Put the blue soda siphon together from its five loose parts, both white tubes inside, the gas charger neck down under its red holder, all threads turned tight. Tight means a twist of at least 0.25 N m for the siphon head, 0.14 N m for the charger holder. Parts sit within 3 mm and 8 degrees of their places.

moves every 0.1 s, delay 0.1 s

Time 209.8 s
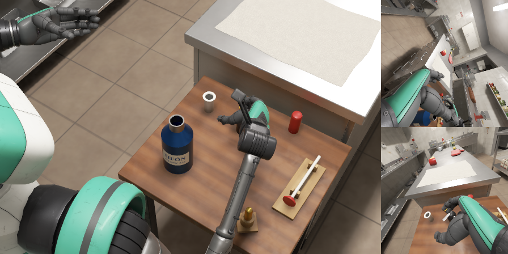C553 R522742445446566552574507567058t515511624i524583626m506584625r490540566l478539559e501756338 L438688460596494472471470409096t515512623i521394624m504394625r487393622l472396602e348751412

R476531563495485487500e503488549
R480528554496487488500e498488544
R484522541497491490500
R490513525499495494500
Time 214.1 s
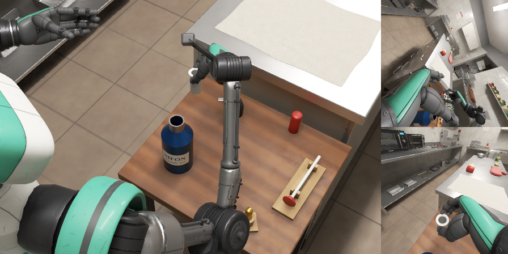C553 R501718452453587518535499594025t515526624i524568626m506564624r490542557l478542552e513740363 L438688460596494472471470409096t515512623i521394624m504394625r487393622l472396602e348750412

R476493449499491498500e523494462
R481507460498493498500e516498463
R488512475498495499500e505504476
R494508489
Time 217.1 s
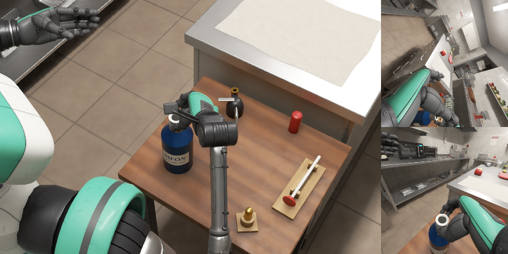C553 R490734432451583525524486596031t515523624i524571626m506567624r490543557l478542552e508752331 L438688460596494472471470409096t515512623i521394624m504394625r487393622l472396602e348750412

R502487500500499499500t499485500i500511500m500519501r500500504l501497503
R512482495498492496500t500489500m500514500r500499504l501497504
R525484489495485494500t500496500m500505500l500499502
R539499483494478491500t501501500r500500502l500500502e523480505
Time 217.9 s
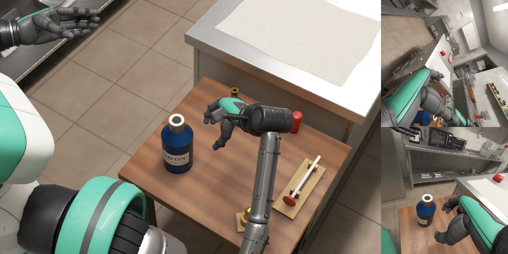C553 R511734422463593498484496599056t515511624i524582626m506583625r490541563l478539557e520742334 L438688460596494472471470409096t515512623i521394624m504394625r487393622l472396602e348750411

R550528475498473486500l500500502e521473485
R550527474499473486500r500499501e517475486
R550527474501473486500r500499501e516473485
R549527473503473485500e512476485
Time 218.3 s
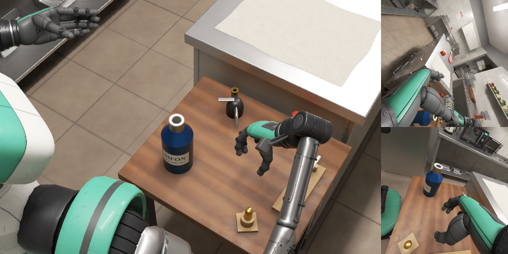C553 R533746410486598485447506585056t515511624i524582626m506582625r490541565l478539559e527732328 L438688460596494472471470409096t515512623i521394624m504394625r487393622l472396602e348750412

R547527474504474486500
R539523479504479489500r500500501
R528518485503484492500
R515509492501491495500
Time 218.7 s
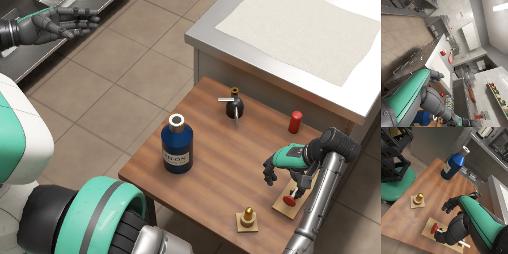C553 R555759399511599489421515560056t515511624i524582626m506582625r490540566l479539559e531725324 L438688460596494472471470409096t515512623i521394624m504394625r487393622l472396602e348750411

R506504497500496497500
R501501499
hold
hold
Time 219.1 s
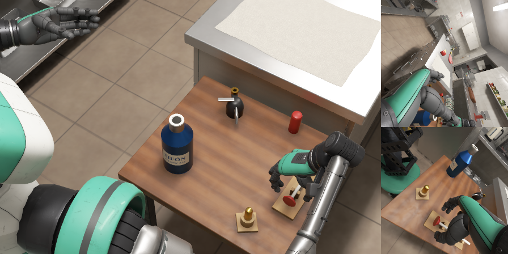C553 R558760398515598491418518555056t515511624i524582626m506582625r490541566l479539559e531724323 L438688460596494472471470409096t515512623i521394624m504394625r487393622l472396602e348750411

hold
R500506501t500505500i500495500m500495500
R500513502500499501500
R500520502t500505500i500495500m500495500
R500524502t500505499i499497499m500497499r500500499
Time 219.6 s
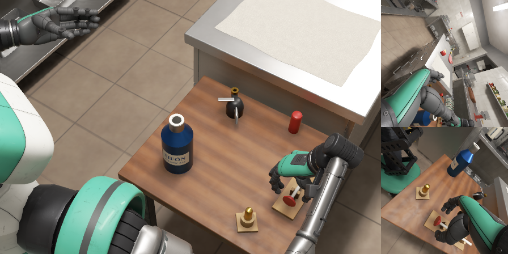C553 R558763398514598490418517554049t515515624i524578626m506579625r490541566l479539559e531725323 L438688460596494472471470409096t515512623i521394624m504394625r487393622l472396602e348750411

R500521501t501517497i499491498m500492498r500500497l500500498
R500516500t500502500i500498500m500499500r500499500l501500500
R500509499t499496501i500502501m500502501r500500501l500500501
Rt499491502
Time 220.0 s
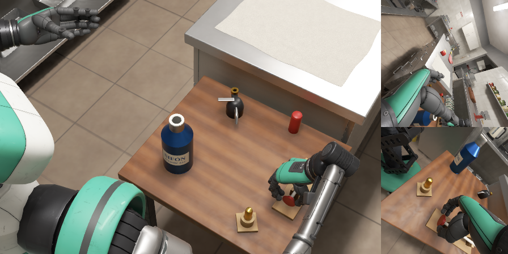C553 R558772399514599490418517554031t516526623i523572625m506573624r490540565l479539558e529728324 L438688460596494472471470409096t515512623i521394624m504394625r487393622l472396602e348750411

R500500500
Ri500501500
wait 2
R499499500
R499498500500501500500
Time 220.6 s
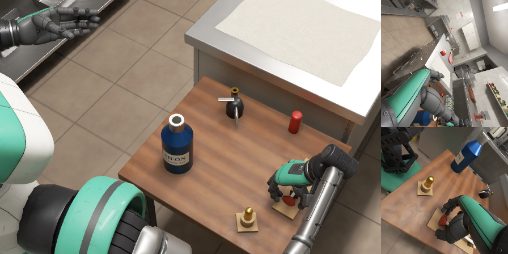C553 R558773399514599491418517554045t515517625i523576626m506576625r490540566l478539560e529728324 L438688460596494472471470409096t515512623i521394624m504394625r487393622l472396602e348750411

hold
R500499500
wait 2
Rt500507500i500494500m500495500
hold
Rt500507500i500494500m500495500
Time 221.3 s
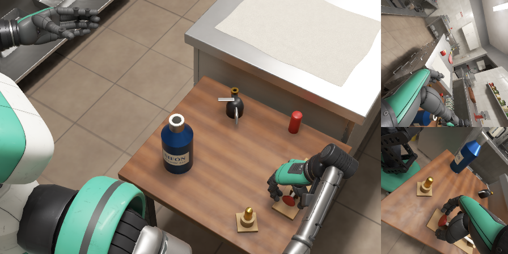C553 R558772399514599490418517555042t515518625i523575626m506575625r490540566l478539560e529728324 L438688460596494472471470409096t515512623i521394624m504394625r487393622l472396602e348750411

Rt500506500i500494500m500495500
Rt500506500i500494500m500495500
Rt500501500i500494500m500495500
Ri500494500m500495500
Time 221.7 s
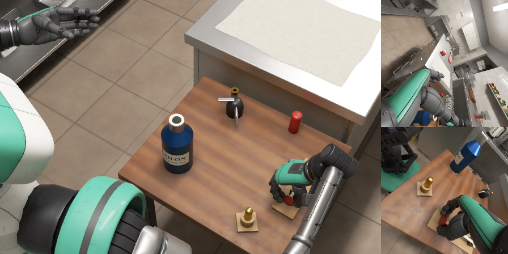C553 R558772399514599490418517555026t515526625i523566626m506568625r490540566l478539560e529728324 L438688460596494472471470409096t515512623i521394624m504394625r487393622l472396602e348750411

Rt500499499i500494499m500499499
Ri500493499
Ri500494500m500501500
hold
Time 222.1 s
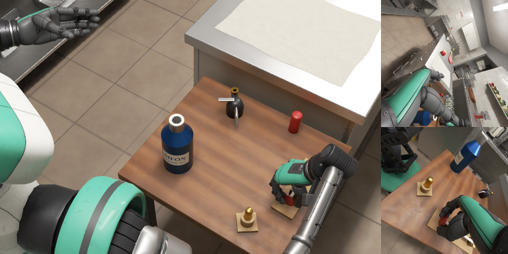C553 R558772399514599490418517555023t515525625i524559625m506566625r490540566l478539560e529728324 L438688460596494472471470409096t515512623i521394624m504394625r487393622l472396602e348750411

Ri500495500
Rt500501500m500499500
Rt500506499i499497499m500497499r500500499l501500499
Rt501508498i499498498m500496498r500500497l501500497
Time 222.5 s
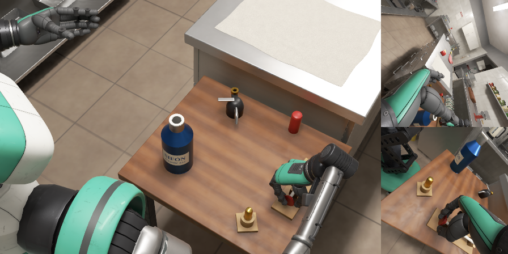C553 R558772399514599490418517555020t515525624i524554626m506567626r490540566l478539560e529728324 L438688460596494472471470409096t515512623i521394624m504394625r487393622l472396602e348750411

hold
R500496500t501507499i500498499m500495499r500500497l501500497
R500488500t500506499r500500497l500500498
R500477501498503501500l500500498
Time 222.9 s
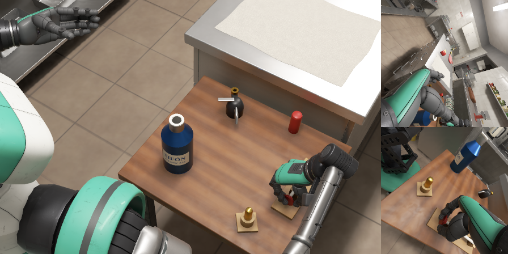C553 R558772399514599490418517555017t515528624i523553624m506567625r490540563l479539557e529728324 L438688460596494472471470409096t515512623i521394624m504394625r487393622l472396602e348750411

R500467502494510505500t500505499r500500497l500500498
R500459503493517507500t500503499i500500501r499501498l500501498e511481505
R498451503495522505500e512475496
R494447504498524502500l500501500
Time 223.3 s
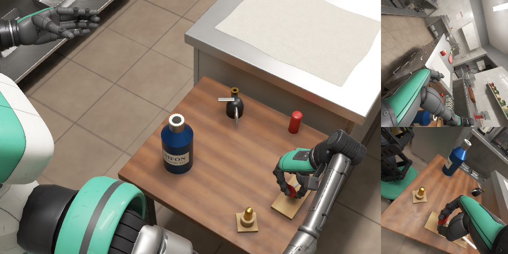C553 R558759399507598483425516564017t515528624i524552625m506567626r490540560l479540554e532723326 L438688460596494472471470409096t515512623i521394624m504394625r487393622l472396602e348750411

R490446505501524498500t501505499i500500499m500496498
R486447506502523497500
R483448508501522498500t501507499i500499499m500495498r500501500
R481449510499522502500t500507499r500501499l500500499
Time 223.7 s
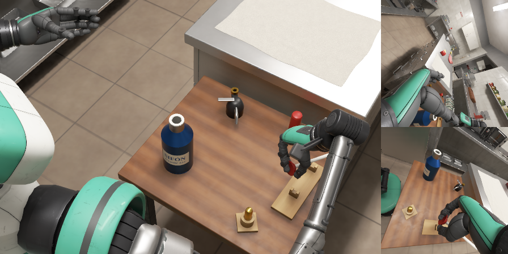C553 R553737401501598482451516586017t515527624i524552624m506566625r490541559l478541554e534716322 L438688460596494472471470409096t515512623i521394624m504394625r487393622l472396602e348750412

R479451512499521507500m500494498
R477454513499519513500r500501498
R475458514499518519500i499499500l501501499e507470504
R475463514499517523500e504478502
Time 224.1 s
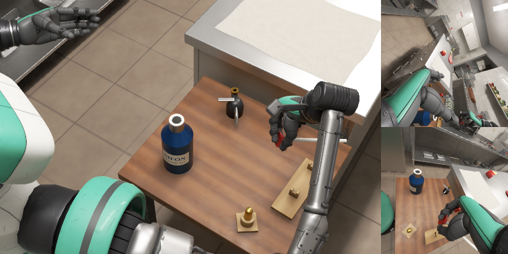C553 R544716406487597482478515596016t515528624i524552624m507566625r490542558l478541553e537707323 L438688460596494472471470409096t515512623i521394624m504394625r487393622l472396602e348751412

R476468513500515525500e502493506
R476473513502513526500e500507507
R476478513503512527500e498516505
R476481513504511528500e496523506
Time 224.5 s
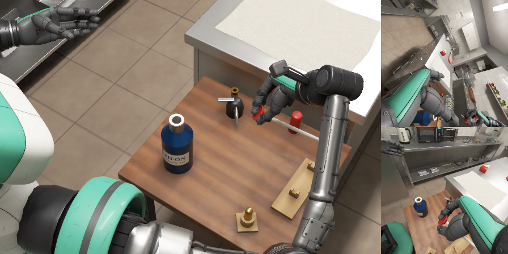C553 R532702412451586489495510599017t515528624i523552625m507566625r490543557l479541552e538703325 L438688460596494472471470409096t515512623i521394624m504394625r487393622l472396602e348751412

R476484513504509528500m500495498e493533509
R474487513505509528500t500505499
R472488513506509528500i501500500r500500501l500499501
R470490514507508527500r500499501
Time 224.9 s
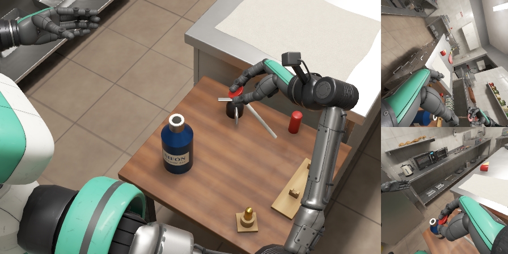C553 R520694418420560503507504600017t515527624i523552625m507566625r490543557l479542552e536715328 L438688460596494472471470409096t515512623i521394624m504394625r487393622l472396602e348750412

R467492516507507527500t500506499
R462495518508507526500t500507499i499499500m499494498
R457499520508507525500r500501499
R459502519506506520500l500501499
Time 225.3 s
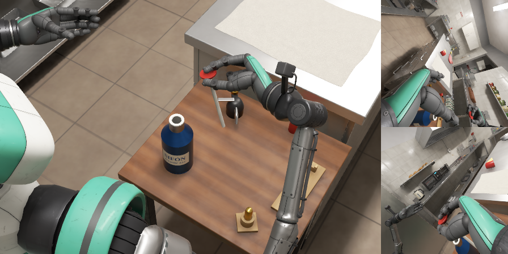C553 R505689426404524517517498599017t515528624i524552625m506566625r490542559l478541553e528732329 L438688460596494472471470409096t515512623i521394624m504394625r487393622l472396602e348750412

R467506515504503512500
R479507509502501506500
R491506504t500506499
R498503501500501500500t499505499m500495499r500499501l501499501
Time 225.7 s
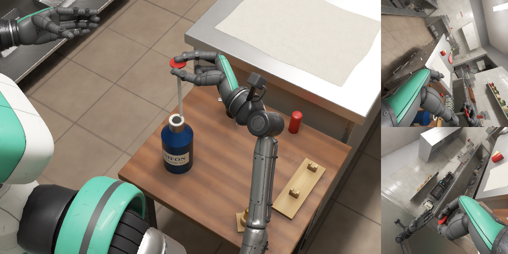C553 R491690432403503523523496597016t515528624i523552625m506566625r490543558l478541552e520742330 L438688460596494472471470409096t515512623i521394624m504394625r487393622l472396602e348750412

hold
hold
Rr500500501l500500501
hold
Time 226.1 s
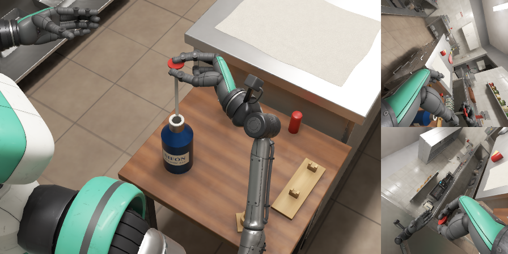C553 R491691433403503524523496597016t515528625i523552625m506566626r490542559l479540553e519742330 L438688460596494472471470409096t515512623i521394624m504394625r487393622l472396602e348750412

hold
R499503498502500500500
R498506497503500500500
R498511496504500500500
R498515495504500499500
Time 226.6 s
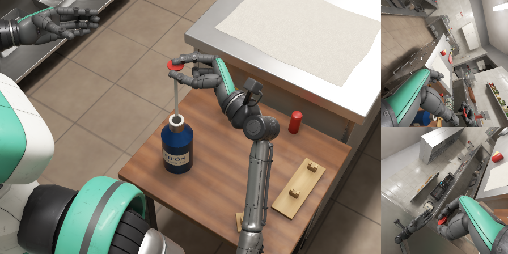C553 R491692432403502524524493597016t515528625i523552625m506566626r490542559l478541554e518744329 L438688460596494472471470409096t515512623i521394624m504394625r487393622l472396602e348750412

R499522496503500499500
R499528499
R500536500
R500541500
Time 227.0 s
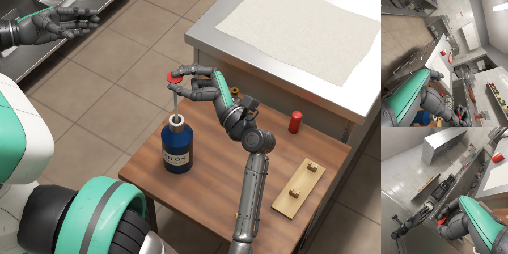C553 R490701431403502524524489597016t515528625i523552625m506566626r490542559l478541554e511749326 L438688460596494472471470409096t515512623i521394624m504394625r487393622l472396602e348750412

R500544500
R499544499
R499541499
R499536500e489505494
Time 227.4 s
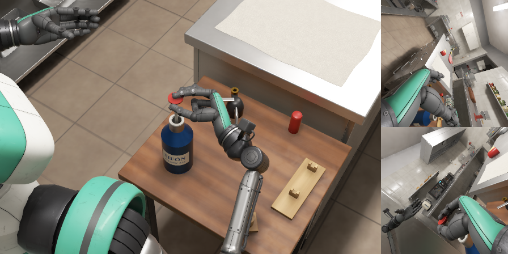C553 R490719431403502524524489597016t515528625i523552625m506566626r490542559l478541554e503754323 L438688460596494472471470409096t515512623i521394624m504394625r487393622l472396602e348750412

R499525500
R500514500
R500506500
hold
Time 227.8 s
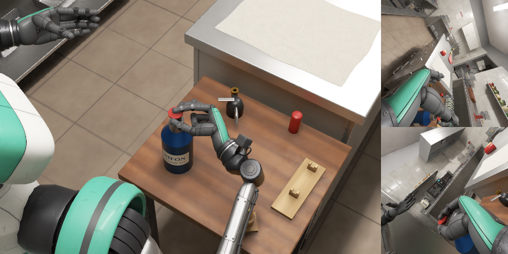C553 R490730431403502524524489597016t515528625i523552625m506566626r490542559l478541554e499756321 L438688460596494472471470409096t515512623i521394624m504394625r487393622l472396602e348750412

hold
hold
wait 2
R500501500t500504499i500499500m500496498
Rt500501500i500499500m500499500
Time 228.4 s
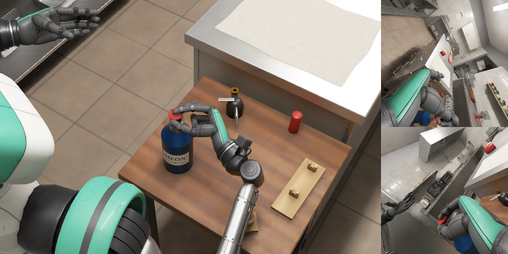C553 R490731431403502524524489597016t515528625i523552625m506566626r490542559l478541554e499756321 L438688460596494472471470409096t515512623i521394624m504394625r487393622l472396602e348750412

R500502500t500499500i500501500m500501500
Rt500499500i500502500m500501500
Rt500498500i500503500m500502500
R500500499t500498500i500503500m500503500
